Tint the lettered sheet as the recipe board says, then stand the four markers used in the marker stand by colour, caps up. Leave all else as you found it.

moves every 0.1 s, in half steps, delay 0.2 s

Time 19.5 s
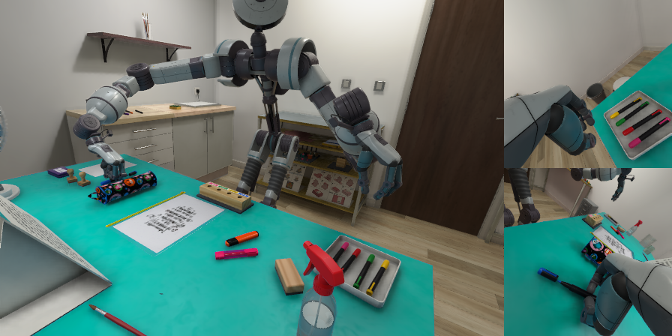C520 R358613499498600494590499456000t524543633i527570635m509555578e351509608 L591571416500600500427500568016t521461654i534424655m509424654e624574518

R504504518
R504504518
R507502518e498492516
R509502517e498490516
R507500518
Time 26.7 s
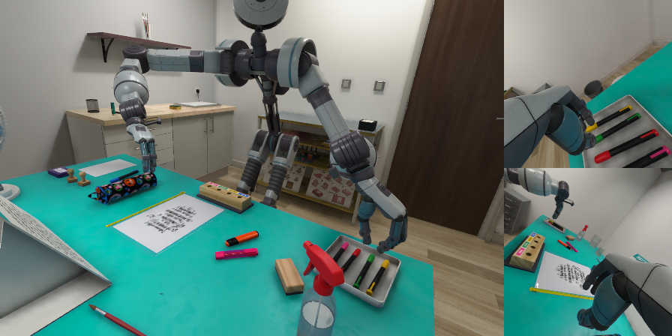C520 R407584473510596473548471417037t522528653i534586655m509585654e349485600 L587597392500600500421500562016t522460654i534424655m509424654e613577508

R526504482497510498500t500499500i500499500m500499500e500588523 L500502500
R524500478494512498500t500503500i500499500m500498500e503592522
R535498471492514497500t500506499i500498499m500498499e510596513
R543504467492516497500t500499500i500499500m500500501e515600504
R546498462491518498500t500499500i500501500m500501500e519592495
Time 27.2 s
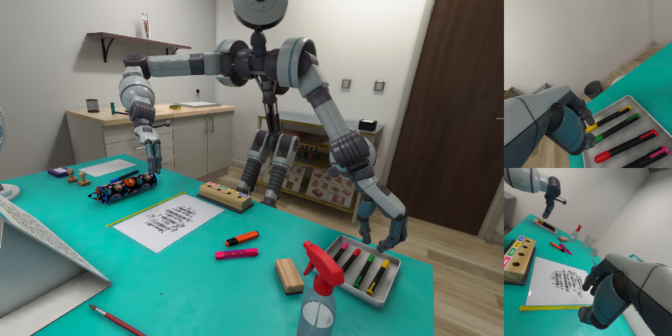C520 R416584467510594469539467414030t522532653i534583654m509583654e350502601 L587597392500600500421500562016t522460654i534424655m509424654e613577508

R557504458488522499500t500507499i499498500m500497499e526594479
R573500447484526498500t500500501i500501501m500499500e538610466
R585502439482530497500t500503500i500499500m500498500e557632455
R590502435482532497500t500497501i501501500m500501501e571640446
R593502435482532497500e585636439
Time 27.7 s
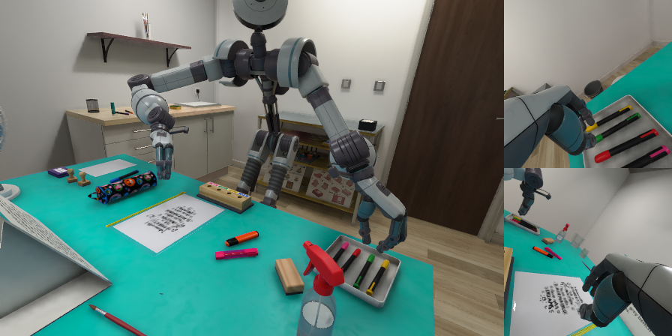C520 R432584454505590458520458412028t521534653i533583655m509582654e359528594 L587597392500600500421500562016t522460654i534424655m509424654e613577508

R594502433482532497500i500501500e597626433
R589500437484532498500m500501500e601610434
R578502447486528499500e597590438
R562504459488522499500e579568452
R542502472490514500500e556544467
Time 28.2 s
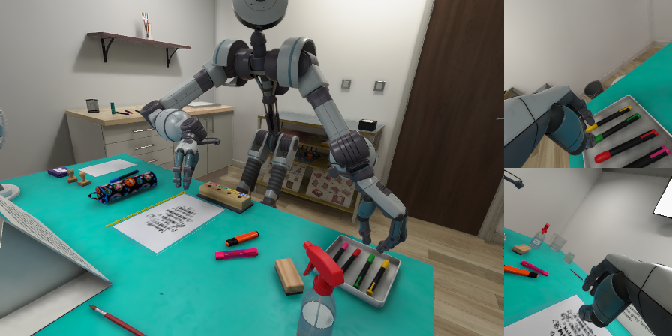C520 R453584437495584446494446416030t522533653i534583654m509583654e382557577 L587597392500600500421500562016t522460654i534424655m509424654e613577508

R524502485494508501500
hold
hold
R500502500
hold
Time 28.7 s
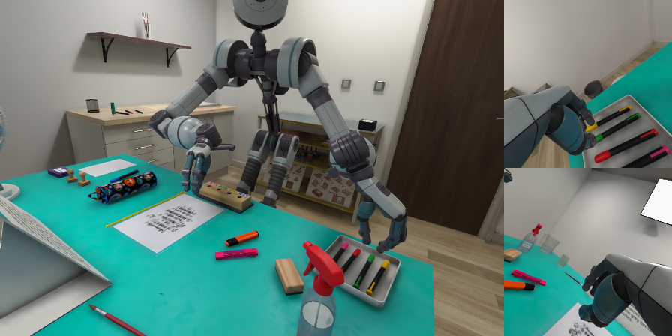C520 R459584433492582443488442419030t522533653i534583654m509583654e389563573 L587597392500600500421500562016t522460654i534424655m509424654e613577508

hold
hold
R501502498 L500500497
hold
hold
hold
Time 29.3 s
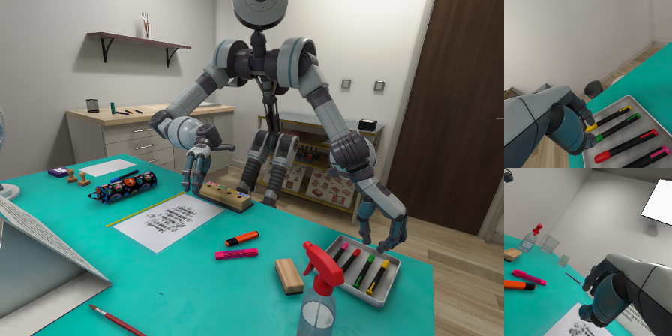C520 R459584433492582443488442419030t522533653i534583654m509583654e390563573 L587597392500600500421500562016t522460654i534424655m509424654e613577508

L492508491
L485518481
R498500499 L476532469
L474540465
L479540474500502500500
L493532487
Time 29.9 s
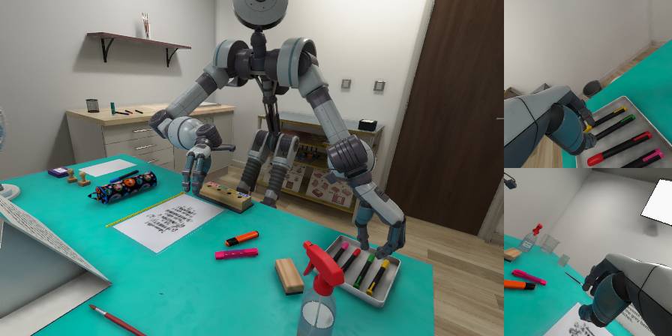C520 R459584433492582443488442419030t522533653i534583654m509583654e390563573 L583602387500600500421500562016t522460654i534424655m509424654e607578504

L500526497
L502520501
L500514500
L498510499
Lm501499500
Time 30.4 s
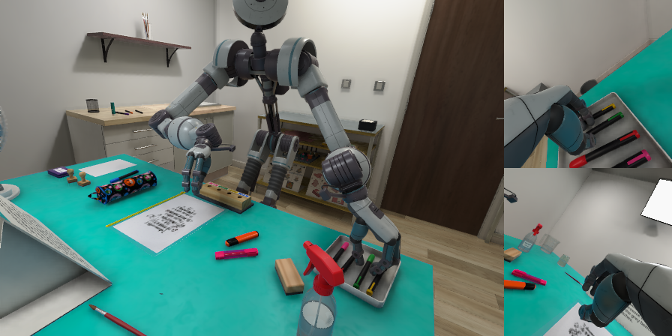C520 R459584433492582443488442419030t522533653i534583654m509583654e390563573 L582609385500600500422500562016t522460654i534424655m509425654e606579505

hold
Lm501498501
Lm500498501
Lt500497500i500502500m500500501
Lt500494500i500505500m500504501
Lt500494500i500505500m500504500
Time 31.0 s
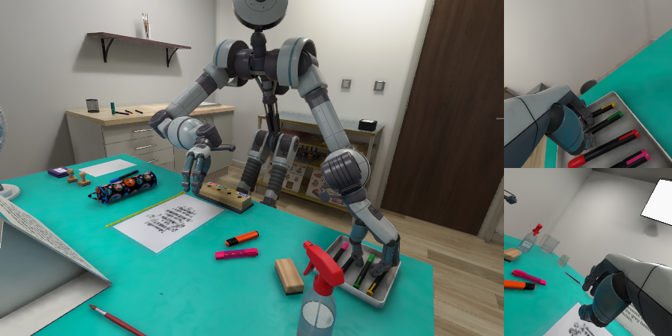C520 R459584433492582443488442419030t522533653i534583654m509583654e390563573 L582609385501600499422501562016t522460654i534424655m509424654e606579505

Lt500494500i500505500m500505500
Lt500498499i500501500m500501500
Lt500494498i499502499m500502499
Lt501491497i499503498m499504498
Lt501489496i499504498
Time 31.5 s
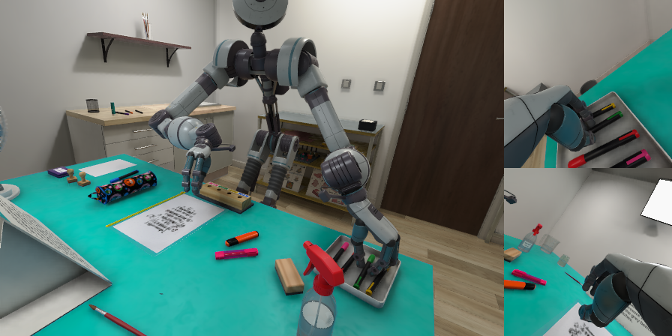C520 R459584433492582443488442419030t522533653i534583654m509583654e390563573 L582609384500600500422501562008t522457654i534428655m509428655e606579505

hold
L502504501i499505499m500504498
Lt500490497
hold
L500502500
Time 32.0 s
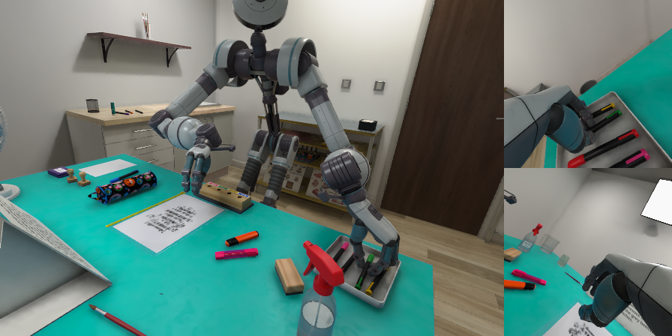C520 R459584433492582443488442419030t522533653i534583654m509583654e390563573 L582609385501600500422501562007t522456653i533428655m509429654e606579505

L500498500
L500494500
R506500499 L499482502
R514500498 L498470503e509490492
R531500496 L494452505502504501500
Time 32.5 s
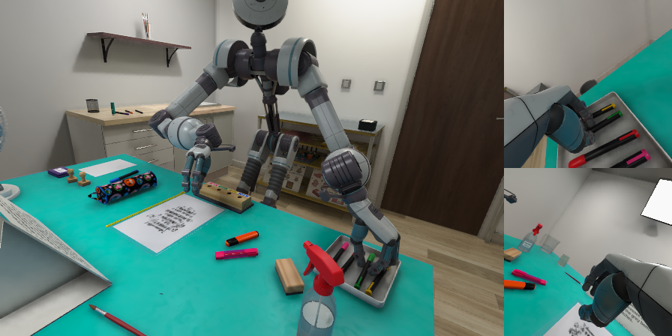C520 R460584433492582443488442419030t522533653i534583654m509583654e390564572 L581607385500600500422500562007t521456653i533428655m509428654e606579505

R550500493 L487436510503508502500
R576500490e546516460 L476426515503514502500
R594500486e559518449 L466430522505520504500
R604498486e570522448 L455448529508526506500
R604500486e575522451 L448468536510530507500
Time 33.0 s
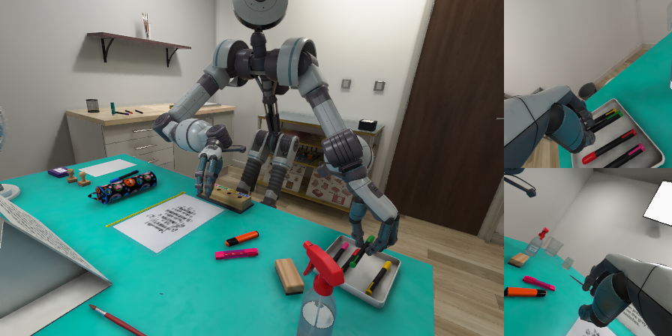C520 R477584430492582443488442419030t522533653i534583654m509583654e399567564 L575590389498600502430497571007t521456653i533428655m509428654e609575502

R594500489e568518457 L438482541511534509500
R578498490e558512464 L434490543511536509500
R553500493e541508476 L432496543512538507500
R532498494 L433496542512538507500
R514502498 L433496542512538507500
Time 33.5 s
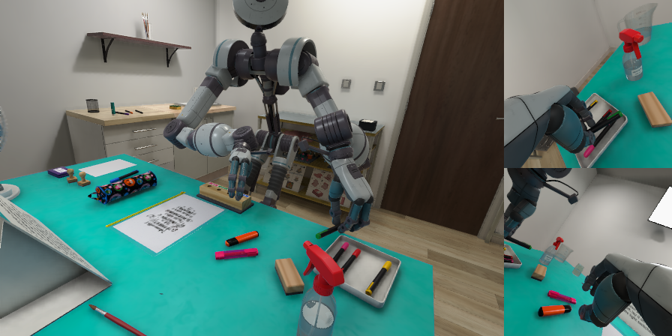C520 R497584427492582443488443419030t522533653i534583654m509583654e416571554 L561587399495599511453488587007t521456653i533428655m509428654e610575503

L432496543514538505500
L432496543515536504500
L432496543515536504500
L432496543515538504500
L432498543513538503500e490494480
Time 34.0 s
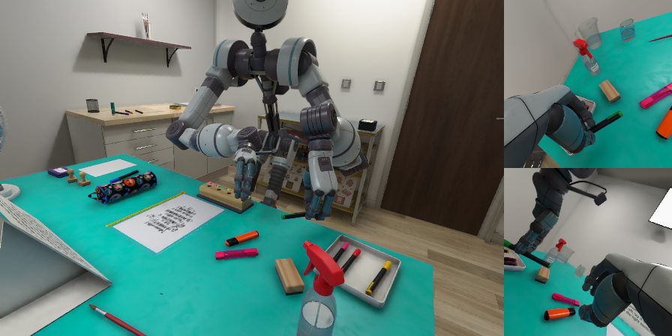C520 R498584427492582443488443419030t522533653i534583654m509583654e417572553 L543585411498597524484476596007t521456653i533428655m509428654e608576501

L438496538513534503500e504482475
L449496531510528503500e513472473
L463496522508518503500e517472478
L476500515506512502500e515480484
L490500507e507488490
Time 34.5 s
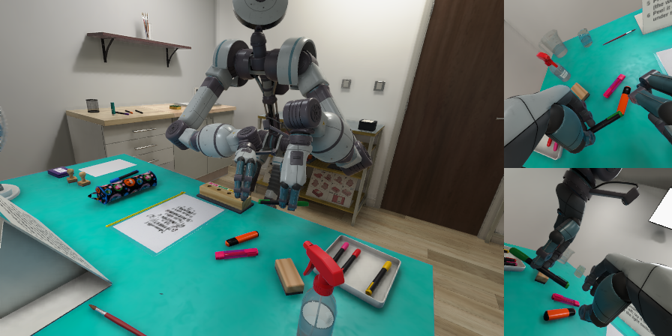C520 R498584427492582443488443419030t522533653i534583654m509583654e417572553 L529584421505595532511467594007t521456653i533428655m509428654e609571495

hold
L500502500
hold
hold
hold
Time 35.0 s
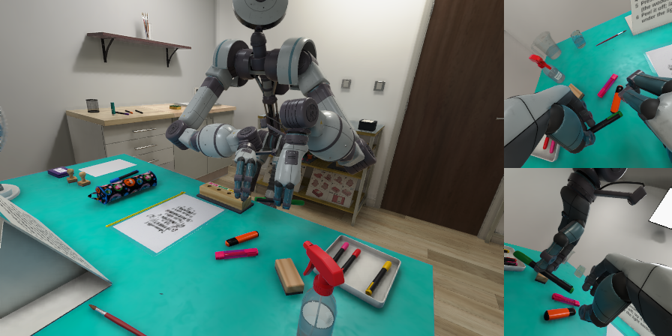C520 R498584427492582443488443419030t522533653i534583654m509583654e417572553 L528584422505594534513466593007t521456653i533428655m509428654e610569494

R504500498504500498500t500503500i500497500m500497500
R508500496510500497500i500499500m500499500
R513500493516498495500t500507499i500498500m500498500
R519500492522498494500t500501500i500499500m500498500
R524498491523498493500t500502500
R529500492519500495500t500498500m500499500e523484467
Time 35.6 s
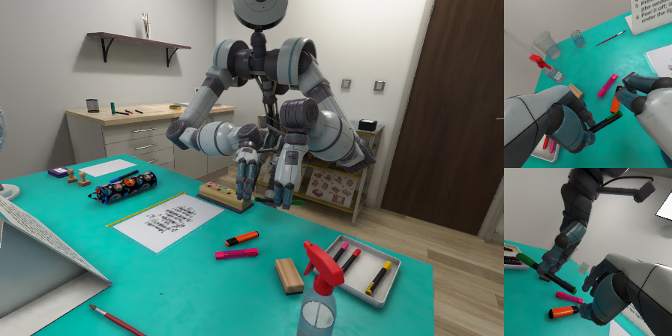C520 R501584426495588452487452413022t522538653i534581654m509581654e419570549 L528584422505594534513466593007t521456653i533428655m509428654e610569494

R533500493512500497500i500499500
R535498494
R534498496
R530498497
R522498497
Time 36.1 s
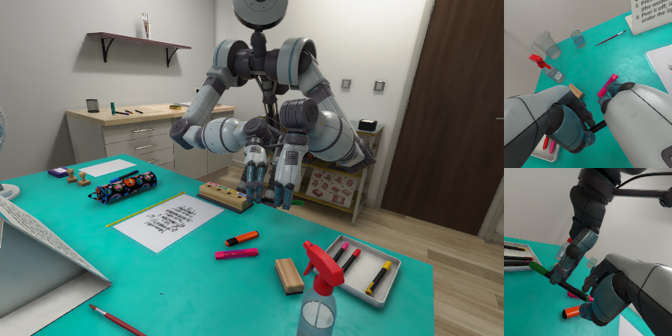C520 R510584425498592461486461409023t521536653i534580654m509580654e426568543 L528584422505594534513466593007t521456653i533428655m509428654e610569494

R514500498
hold
hold
hold
Rt500503500i500497500m500497500
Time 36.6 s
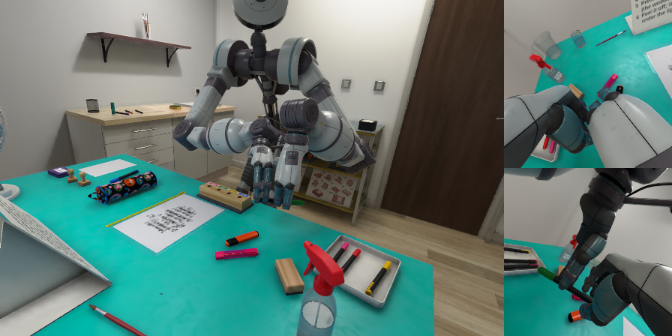C520 R513584424498592461486461409023t522536653i534579654m509580654e429569542 L528584422505594534513466593007t521456653i533428655m509428654e610569494

R498500499501500498500t500504500i500496500m500495500 Lt500491498i500506498
Ri500496500
Rt500504500i500496500m500495500
Ri500496500m500495500
Rt500504500i500496500m500495500
Rt500499500i500498500m501500500
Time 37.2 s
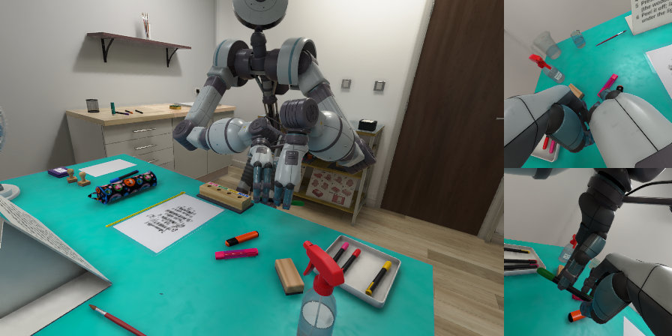C520 R513584424498592461486461409012t522540653i534573655m509573655e429569542 L528584422505594534513466593007t521456654i534429655m509428654e610569494

Rt500503499m500499499
Rt500507498i499498499m500497498
Rt500508498
Rt501509498i499497499 Lt501493498i499503499m500503499
Rt501513496i499494498m499494497 Lt500498500i500501500m500501500
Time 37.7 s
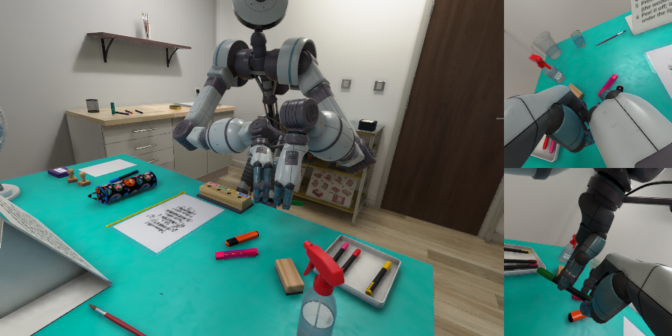C520 R513584424498592461486461409011t521541653i533573654m509572654e429569542 L528584422505594534513466593007t521456654i534429655m509428654e610569494

Rt502515496i499493498m499493497 Lt500501500i500499500m500499500
Rt502516495i499492497m499492497
Lt500501500i500499500
Li500499500m500499500
Ri499493498 Lt500503500i500497500m500497500
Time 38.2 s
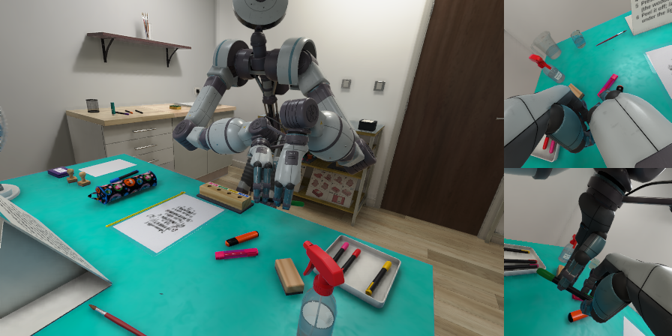C520 R513584424498592461486461409009t522542653i533572654m509572654e429569542 L528584422505594534513466593010t521458654i534428655m509427655e610569494

Lt500506500i500494500m500493500
Li500494500m500495500
hold
Lt500501499
hold
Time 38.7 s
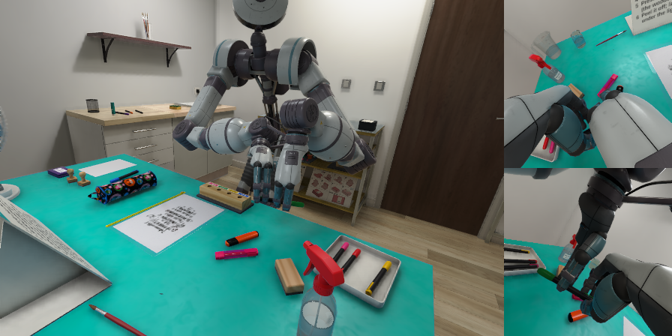C520 R513584424498592461486461409009t522543653i533573655m509572654e429569542 L528584422505594534513466593023t521464654i534421655m509421655e610569494

hold
Le508492496
L500502500e515484494
L502504501e519482495
L500508503e520484497
Le514490498
hold
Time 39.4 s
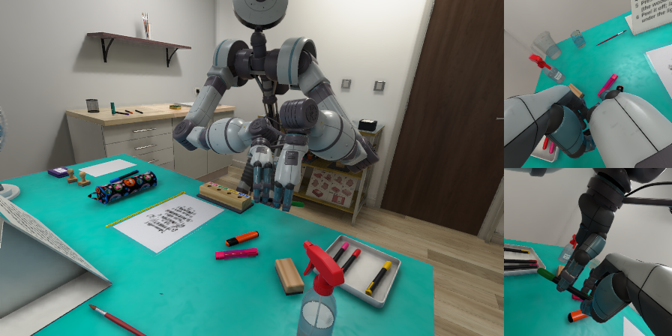C520 R513584424498592461486461409009t522543653i533573655m509572654e429569542 L528585422505594534513466593023t521464653i534421655m509421655e614566493

hold
L503498500t500497500i499504500m500504500
L503498500501500498500t500496500i499506500m500505500
Lt500496500m500505500
Lt500496501i500506500m500506500
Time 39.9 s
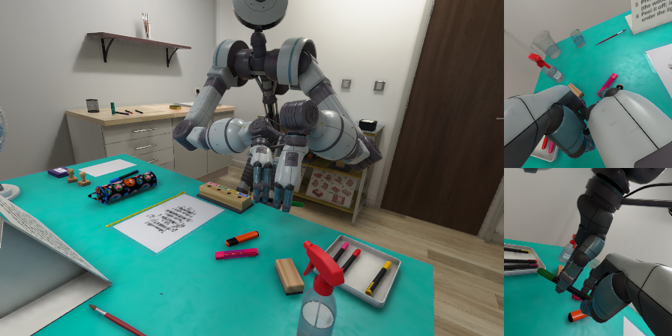C520 R513584424498592461486461409009t522543653i533572655m509572654e429569542 L528585422506594534513465593016t521461653i533425655m509425655e614565493

Lt500497500i500506500m500506500
Lt500496500i500506500m500503500
Lt500497499i500501499m500501499
Lt501493498i500502498m499502498
Rt502518494i499491497m499491496 L500500500t501489497i499504498m499504498
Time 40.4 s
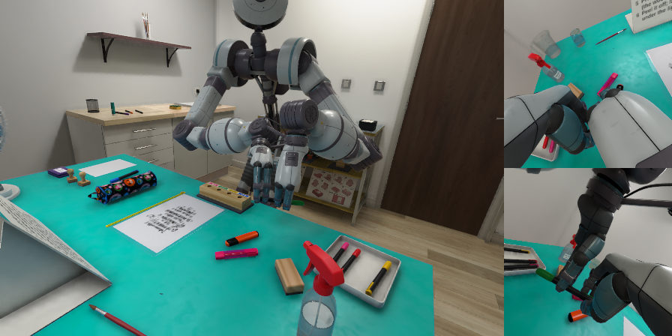C520 R513584424498592461486461409009t522542653i533572654m509572654e429569542 L528585422506594534513465593010t521459654i534429655m509429655e614565493

Rt502523492i498489496m499488495 Lt502482494i498509497m499508496
Rt502524491 Lt503475491i497513495m499512494
Rt502525491i498488495
Rm499488494 Lt503475491i498513495m499513494
R494500501
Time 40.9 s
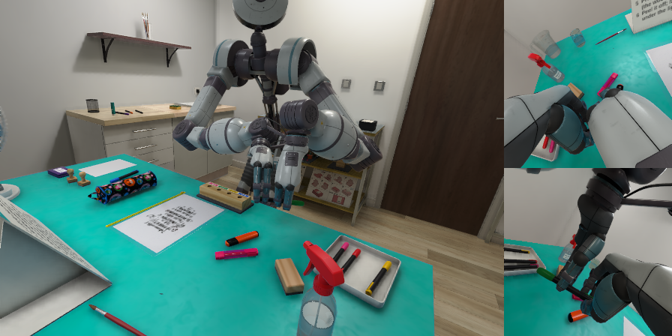C520 R513584424498592461486461409009t521543653i533572654m509571655e429569542 L528585422506594534513465593007t521457653i533430654m509429654e614565493

R489500501e489496501
R483500502e485494503
R480500503e482496507
R476500502e481498508
R479500504e483500509
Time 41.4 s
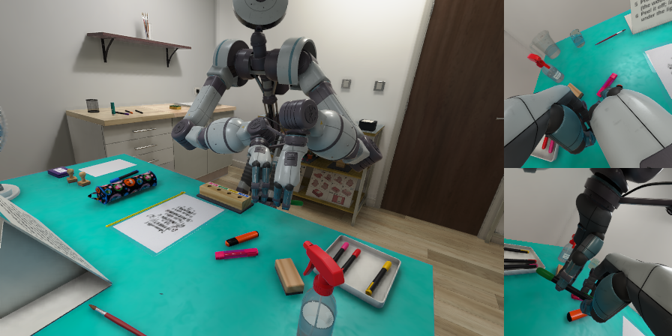C520 R510584425498592461486461409008t521543653i534571654m508571654e427568543 L528585422506594534513465593007t522457653i534430654m509429654e614565493

R478500503e480500510
R475500503e479500511
R469500504e476498512
R469500504e475498513
R476502505e481498511
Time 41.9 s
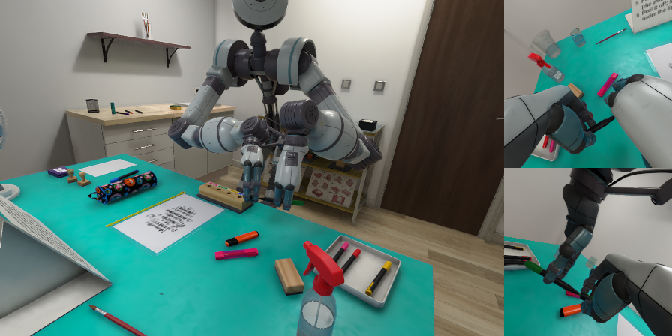C520 R504584426498592461486461409008t521543653i534571654m508571654e421568545 L528585422506594534513465593007t521457653i534430654m509429654e614565493

R486502502
R493500500
hold
hold
hold
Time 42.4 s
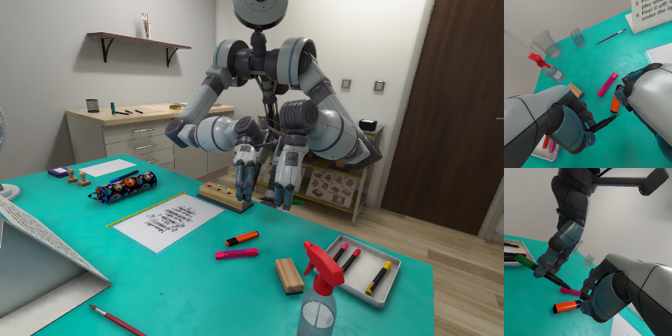C520 R500584426498592461486461409008t521543653i534571654m508571654e419567547 L528585422506594534513465593007t521457653i534430654m509429654e614565493

R484494508499504502500t503522493i498490497m500490496 Lt502478492i498511496m499510496
R465488516497506500500t502520493i498491497m500491496 Lt502480493i498510496m499509496
R437480527497512500500t502519494e460500530 Lt502481494i498509497
R412474536498516503500t502518494i498492497m499492496e448496536 Lt502482494m499509496
R401468540496518505500t502517495m499492497e443496542 Lt502483494m500508496
R400470542496518505500t502516495e445496546 Lt501484495i498509497
